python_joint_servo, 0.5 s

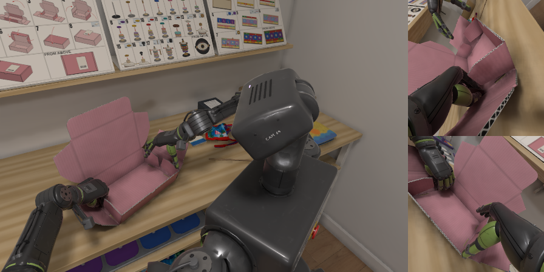R joints 97 47 -92 128 52 -69 71, 458 -91 871, 16 6 -99, 93 32 17, 96, tips 15 -12 123, 21 106 124, 4 106 125, -13 107 122, -28 105 102. L joints 73 48 -79 92 104 -45 -62, 546 128 779, 36 -12 -93, -2 99 -14, 0, tips 13 -41 124, 21 -53 126, 5 -54 125, -12 -56 121, -36 -73 111. Torso joints 263. Base. Camera -79 387 1466, 49 -66 -57, -80 -61 2
right.servo_j([1.691, 0.821, -1.611, 2.241, 0.906, -1.207, 1.236])
right.gripper.move(0.096)
right.move_thumb(0.015, -0.012, 0.123)
right.move_index(0.021, 0.106, 0.124)
right.move_middle(0.004, 0.106, 0.125)
right.move_ring(-0.013, 0.107, 0.122)
right.move_little(-0.028, 0.105, 0.102)
left.servo_j([1.279, 0.836, -1.374, 1.602, 1.817, -0.791, -1.083])
left.gripper.move(0.000)
left.move_thumb(0.013, -0.041, 0.124)
left.move_index(0.021, -0.053, 0.126)
left.move_middle(0.005, -0.054, 0.125)
left.move_ring(-0.012, -0.056, 0.121)
left.move_little(-0.036, -0.073, 0.111)
torso.move(0.263)
base.move(0.000, 0.000, 0.000)

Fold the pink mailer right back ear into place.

right.servo_j([1.677, 0.774, -1.648, 2.333, 0.761, -1.519, 1.611])
right.move_thumb(0.016, -0.012, 0.123)
right.move_index(0.021, 0.105, 0.124)
right.move_little(-0.028, 0.104, 0.102)
left.servo_j([1.270, 0.832, -1.378, 1.591, 1.817, -0.790, -1.090])
left.move_thumb(0.017, -0.058, 0.116)
left.move_index(0.020, -0.044, 0.122)
left.move_middle(0.004, -0.049, 0.123)
left.move_ring(-0.013, -0.054, 0.121)
torso.move(0.265)
